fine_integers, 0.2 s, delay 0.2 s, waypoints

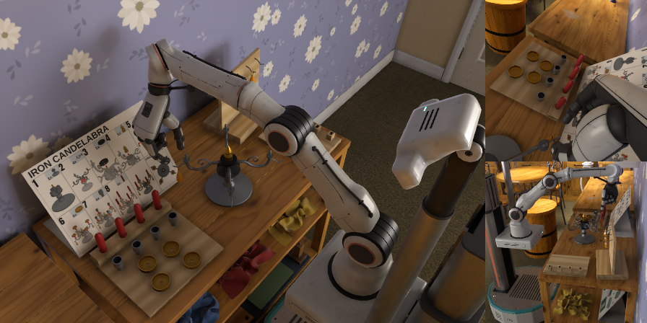R 671 127 197, -20 -27 -94, 3 96 -28, 21, tips 22 37 176, 22 96 178, 9 61 105, -14 58 94, -30 56 84. Base. Camera -103 727 1154, 44 -53 -72, -76 -65 1
67085,12703,19686,-879,-29218,4088,2098,2165,3660,17632,2177,9635,17787,882,6141,10528,-1405,5753,9353,-3033,5552,8416,0,0,0

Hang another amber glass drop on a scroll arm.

64675,8061,23987,-9870,-25783,3057,2117,2177,3632,17635,2157,9549,17773,848,6205,10470,-1411,5762,9334,-3021,5563,8326,-20,-29,5
